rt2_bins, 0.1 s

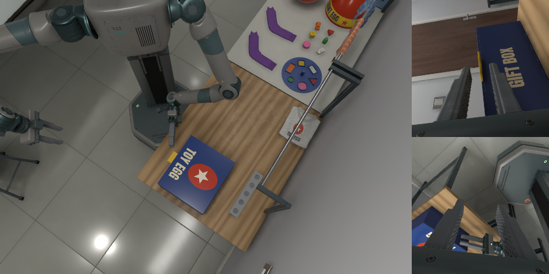R 420 -408 383, 0 34 -94, -100 1 0, 51. L 466 49 121, 98 -21 0, 0 1 -100, 30. Base. Camera 907 132 1586, -29 7 -95, 18 98 1

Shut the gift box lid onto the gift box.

0 128 128 128 128 128 128 154 122 132 131 127 129 128 174 128 128 128
